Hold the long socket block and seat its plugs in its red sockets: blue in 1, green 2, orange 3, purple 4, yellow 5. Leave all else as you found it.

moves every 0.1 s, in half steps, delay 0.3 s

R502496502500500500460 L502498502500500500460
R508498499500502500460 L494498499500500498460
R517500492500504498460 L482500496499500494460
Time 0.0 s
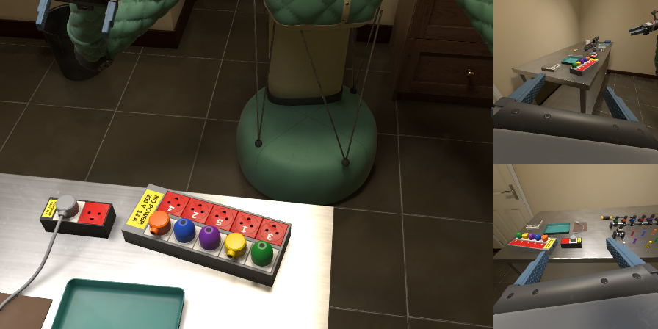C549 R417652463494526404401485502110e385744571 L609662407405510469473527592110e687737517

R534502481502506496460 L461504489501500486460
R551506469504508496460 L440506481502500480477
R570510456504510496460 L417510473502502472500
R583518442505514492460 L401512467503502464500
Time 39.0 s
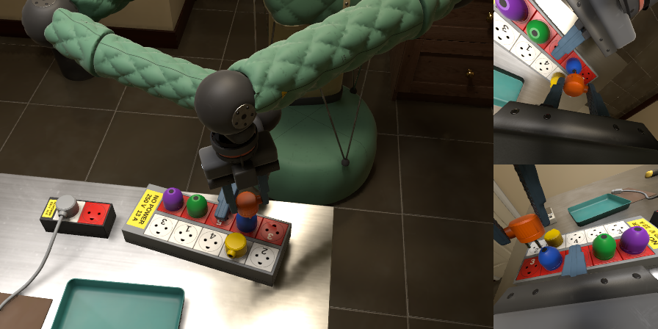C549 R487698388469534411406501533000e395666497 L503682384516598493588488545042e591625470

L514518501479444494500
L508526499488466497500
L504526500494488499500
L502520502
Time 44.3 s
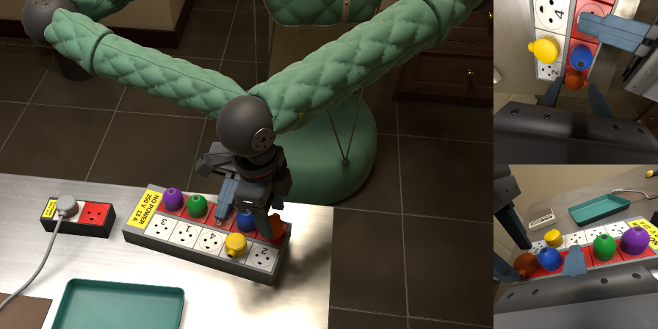C549 R487698387469533411406501533000e395666497 L510692383518598493533500595050e596628469

L442494461508500519500
L445502467506500518500
L460506475503500514500
L477506486501500510500
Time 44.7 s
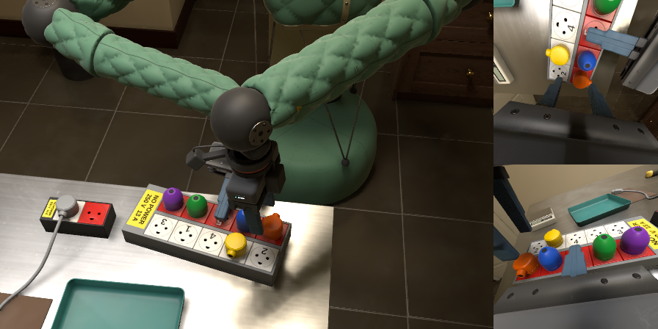C549 R487698387469533411406501533000e395666497 L504687379511599496533500595050e589629470

L492504495501500506500
hold
L500500502
hold
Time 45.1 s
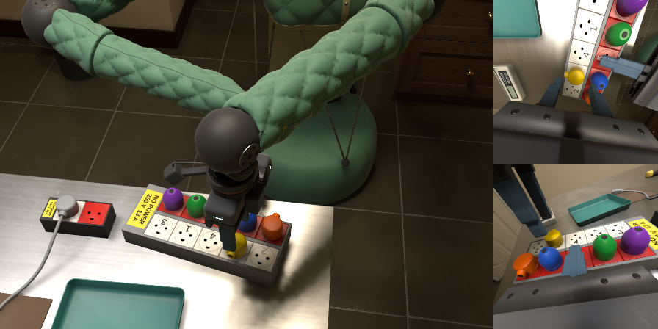C549 R487698387469533411406501533000e395666497 L494688373501600500532500595050e575637471

hold
hold
L502498504
L502498504
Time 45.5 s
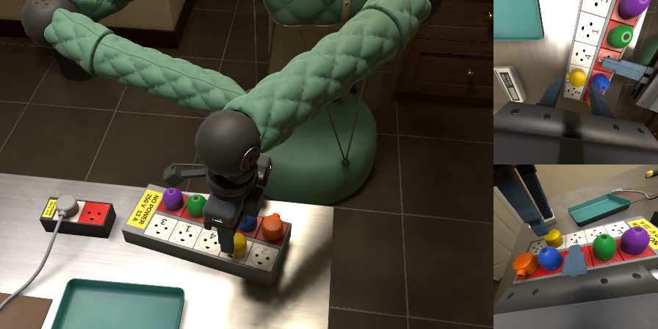C549 R487698387469533411406501533000e395667497 L494688373500600500533500595050e574637471

L502506504
L502522504
L502534502
L502538502
L502532504
L502522504
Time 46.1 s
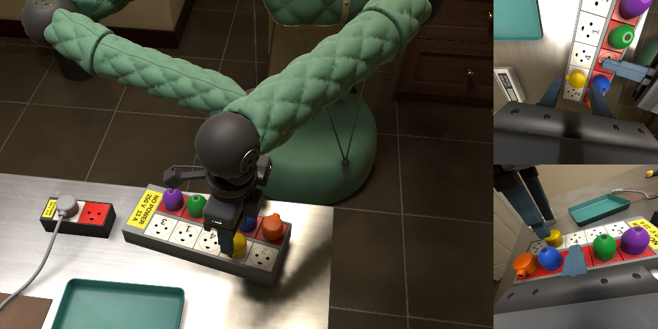C549 R487698387469533411406501533000e395667497 L494690373500600500532500595050e575638471

L502510502500500500460
L502504502500500500460
L502500504500500500460
L502500502498500500460
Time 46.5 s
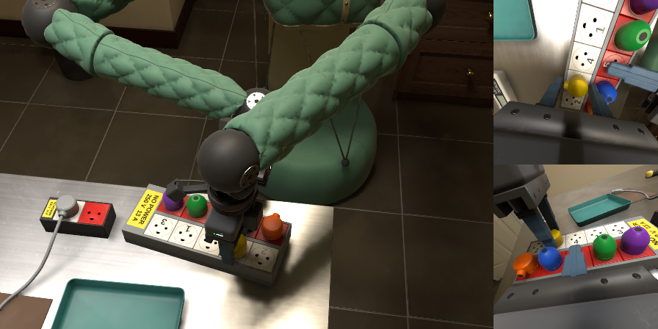C549 R487698387469533411406501533000e395667497 L494698373500600500532500595050e575643470

L502500502498500500490
L502500502500500500490
L502500502500500500490
hold
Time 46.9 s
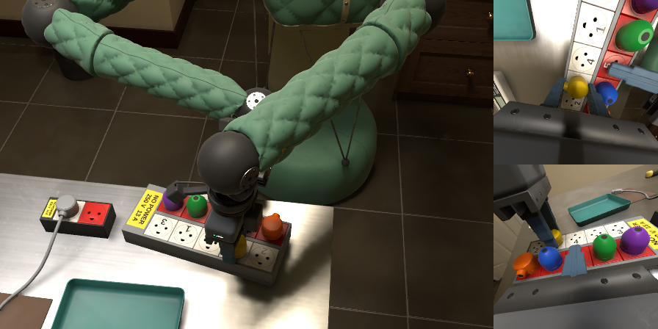C549 R487698387469533411406501533000e395667497 L494698373500600500532500595042e576643470

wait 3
L502490502
L502480502
L502464502e473492510
L504446502498502500500e469484511
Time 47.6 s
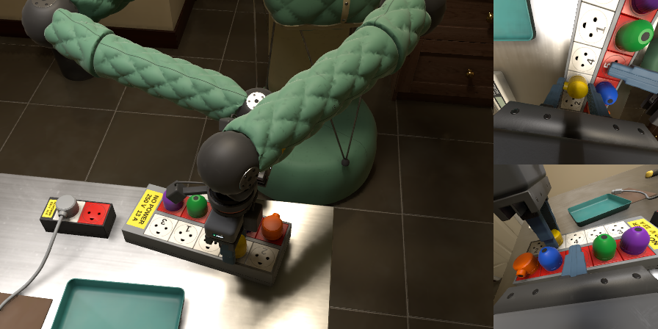C549 R487698387469533411406501533000e395667497 L494698373500600500532500595042e575643470

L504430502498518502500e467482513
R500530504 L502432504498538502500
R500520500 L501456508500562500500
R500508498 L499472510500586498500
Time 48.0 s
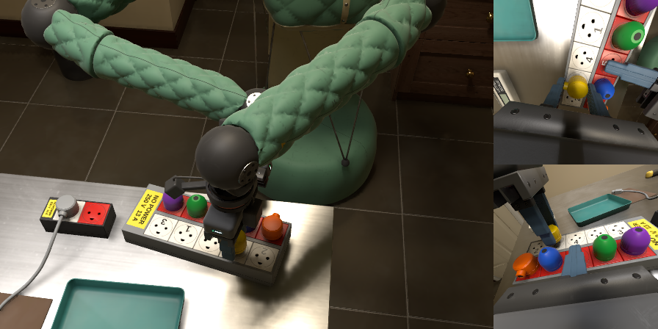C549 R487698387469533411406501533000e395667497 L494690373500600500538500592042e575637471

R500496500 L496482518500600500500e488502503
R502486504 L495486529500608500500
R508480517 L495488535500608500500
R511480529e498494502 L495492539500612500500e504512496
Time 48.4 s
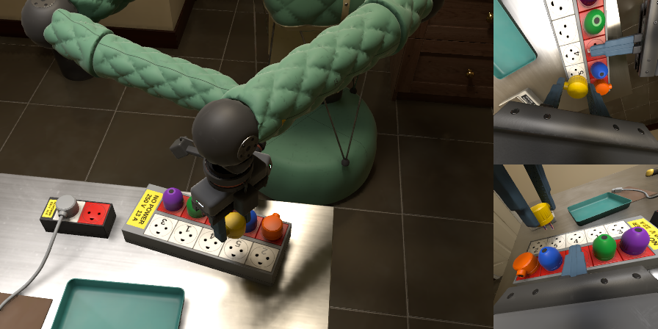C549 R487698387469536412406500533000e395666497 L493684374500600500584500554042e576634471

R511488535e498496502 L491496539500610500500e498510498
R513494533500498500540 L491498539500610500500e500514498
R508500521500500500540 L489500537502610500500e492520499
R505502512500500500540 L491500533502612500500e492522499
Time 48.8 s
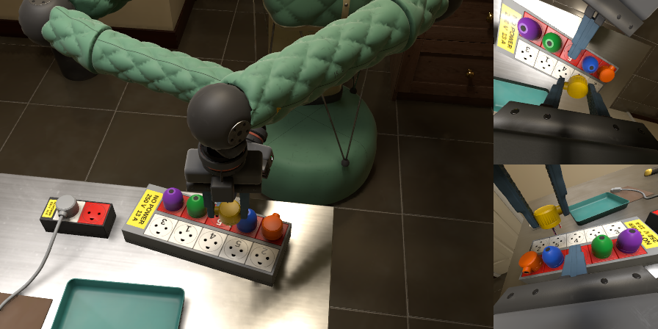C549 R488695391469537412406500533000e394664498 L491682380500600499599500485042e582633470

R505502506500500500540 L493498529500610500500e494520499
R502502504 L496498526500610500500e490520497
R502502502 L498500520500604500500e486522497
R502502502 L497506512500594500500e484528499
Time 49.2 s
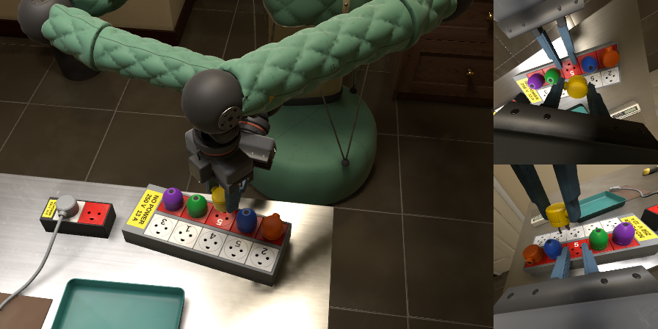C549 R489695395470537412405500533041e393664498 L488683388500600500546500411042e587633469

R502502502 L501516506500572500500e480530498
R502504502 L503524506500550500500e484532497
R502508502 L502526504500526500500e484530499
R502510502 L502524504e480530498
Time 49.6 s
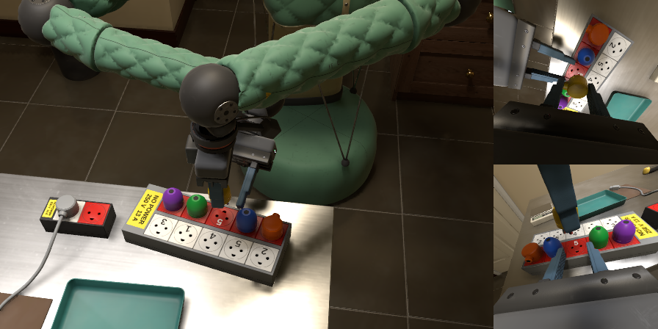C549 R489696395470537412405500533041e393665498 L488684391500600500484500401042e589634469

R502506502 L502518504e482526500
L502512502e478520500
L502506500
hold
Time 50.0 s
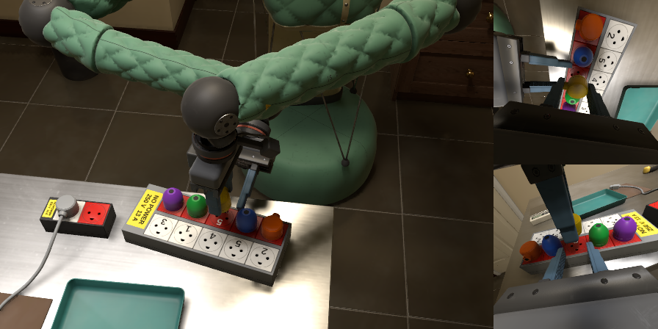C549 R489698395470537412405500533041e394665498 L488690391500600500468500405042e590638468

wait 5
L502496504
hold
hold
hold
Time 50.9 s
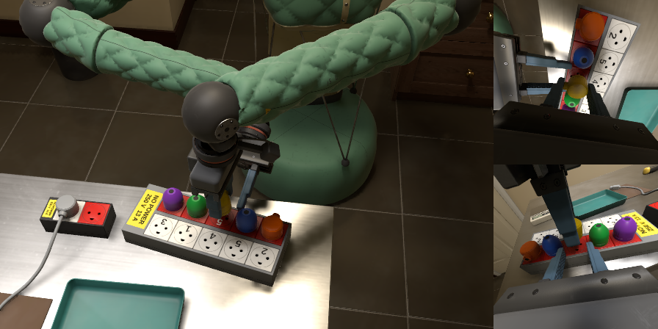C549 R489698395470536412405500533041e394666498 L488691391500600500468500405042e589639468

R500506502 L502500504503502508500
L502502504505502516500
L504502502505500516500
L500500502503500510500
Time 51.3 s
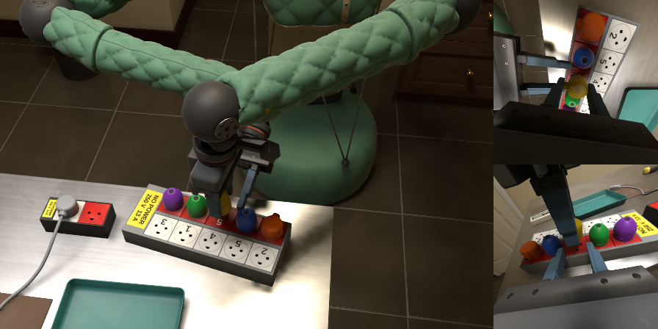C549 R489698395470536412405500533041e394666498 L488691391499600500468500405042e590639468

L500500504500500504500
L500502504500500502500
L502504502
L502506502
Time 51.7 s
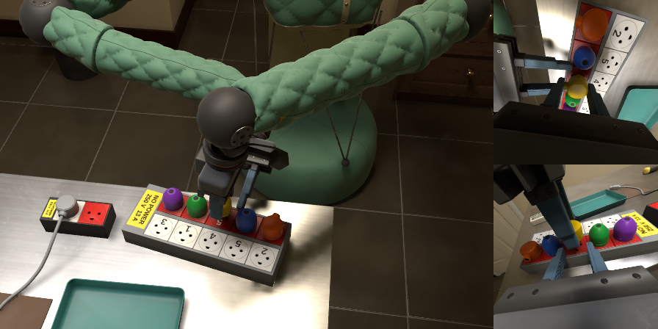C549 R489698395470536412405500533040e394666498 L488692391490599503467500406042e594642466

L502510502
L502516502
L502524504
L502528504
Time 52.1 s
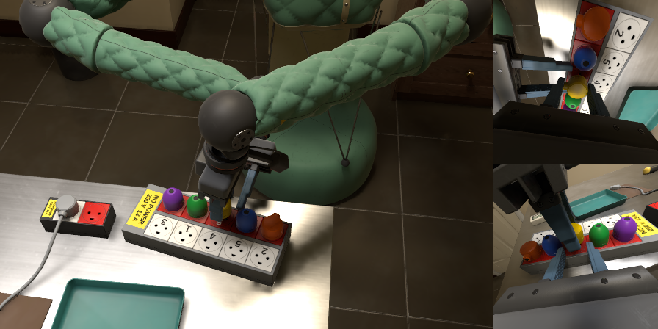C549 R489698395470536412405500533041e394666498 L488694391490599503467500406042e595643466

L502530504e478522498
L502536504
L502534504
hold
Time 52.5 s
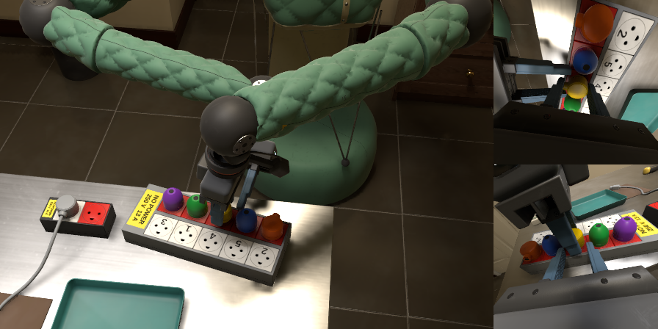C549 R489698395470536412405500532041e394666498 L488697391489599503467499405042e595645466

hold
hold
L502506504
L502494504
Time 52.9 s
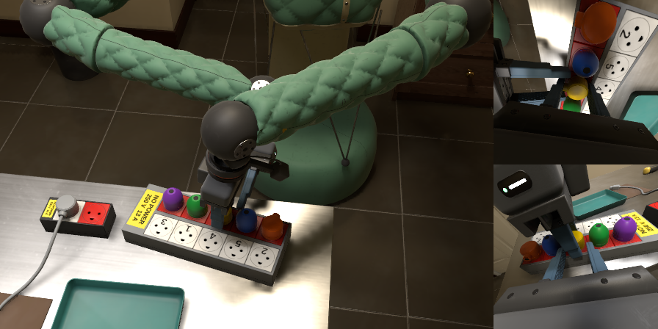C549 R489698395470536412405500532041e394666498 L488699391489599503467499405042e595646466

L502490504
hold
hold
L502490504502500498510
L502490504502500498508
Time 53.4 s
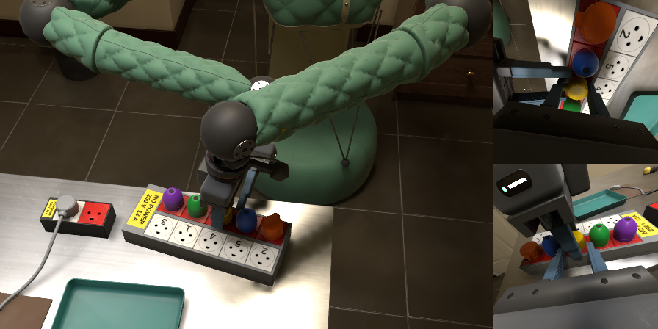C549 R489698394470536412405500533041e394666498 L488699391489599503467499405042e596646466

hold
L502494504500500500500
L502490502
L502474502
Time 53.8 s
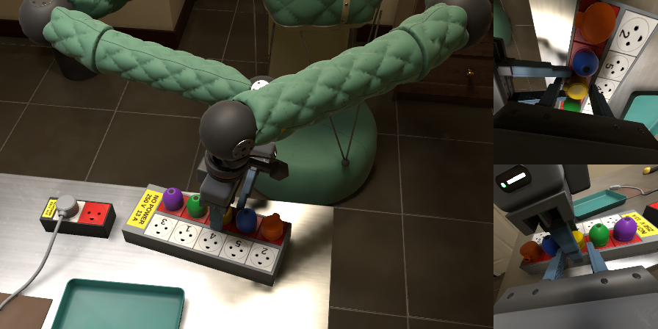C549 R489698395470536412405500533041e394665498 L488698391490599503467500405050e595645466

R500500502 L500460504
R500488502 L502452504e474482504
R503474508 L504448502496500502540
R506466522 L508442499491500507540
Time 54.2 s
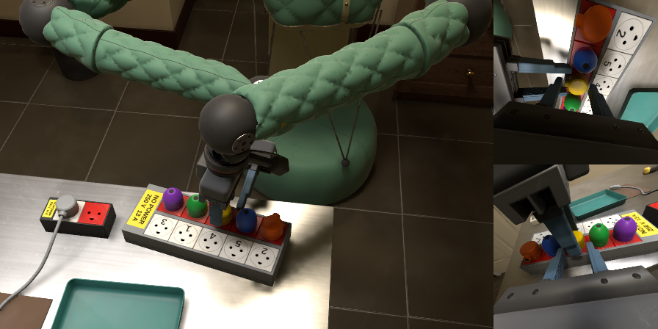C549 R489698395470536412405500533040e394665498 L488695391490599503467500405050e595644466

R509462533500500500540 L522440498485500509540
R508460543500500500540 L540438494479500512540
R502458550500500500540e487486513 L563438490477500514524e584482501
R495458555500500502540e483484518 L587444486477500514500e605484505
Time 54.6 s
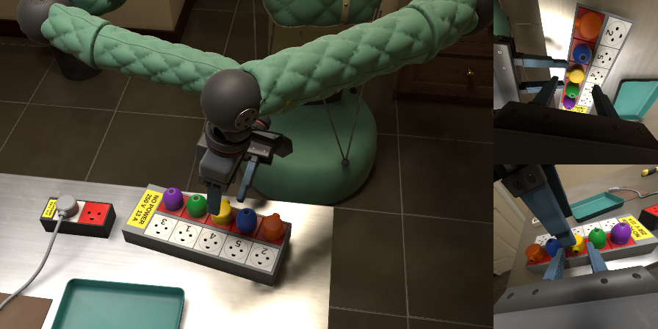C549 R490693397470537412405500532041e393664499 L489684391487599499467494406075e597638467

R492460551500500502529e482488520 L595454488479500514500e611496508
R494470541e485494515 L585468490483500512500e591506508
R493478529 L566480492489500507500
R494486519 L540490496
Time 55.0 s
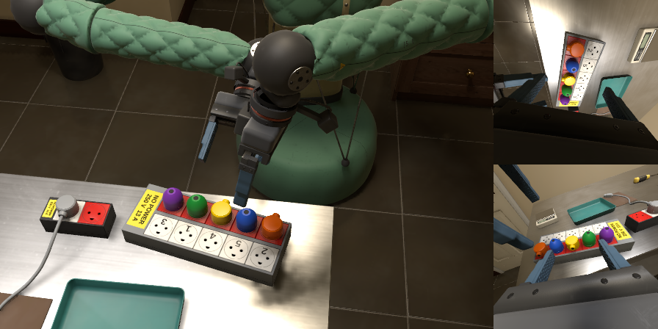C549 R489684408470537412405500532095e390660502 L504672388477596481469475408110e619631468

R497492510 L520494500498500502500
L508496501
hold
hold
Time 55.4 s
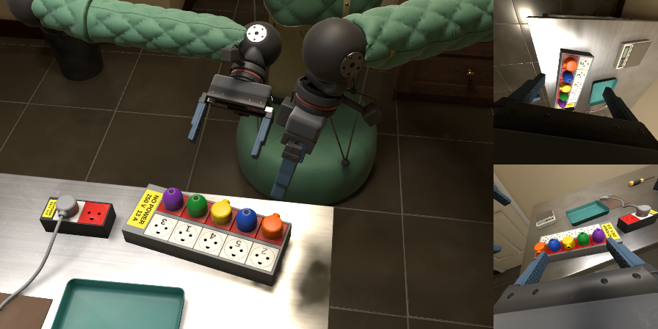C549 R488681414470537412405500532110e387658506 L516668387473593475470467410110e635631470

L502496504
R502496504
hold
L502498502
hold
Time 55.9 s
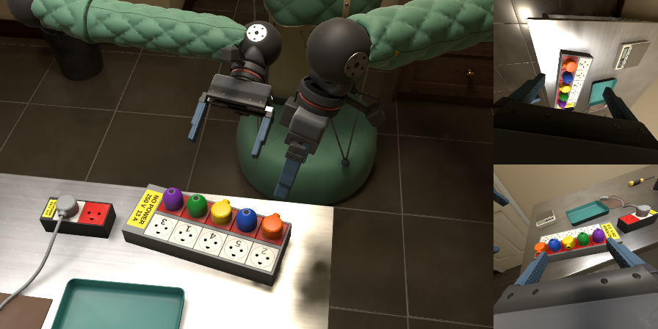C549 R488680414470537412405500532110e387658506 L516668387473593474471467410110e637631470

hold
R502498502
hold
hold
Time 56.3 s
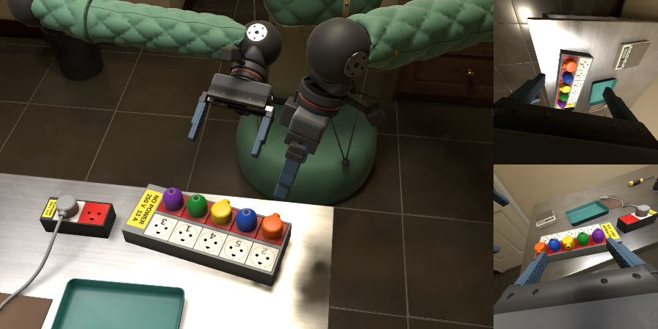C549 R488680414470537412405500532110e387658506 L516668386473593475471467410110e637631470

hold
hold
hold
hold
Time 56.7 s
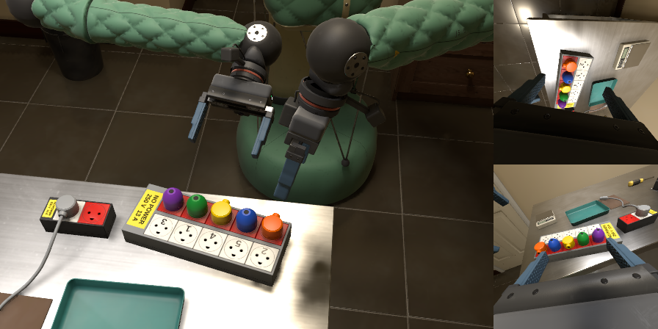C549 R488681414470537412405500532110e387658506 L516668387473593475471467410110e637631470

done
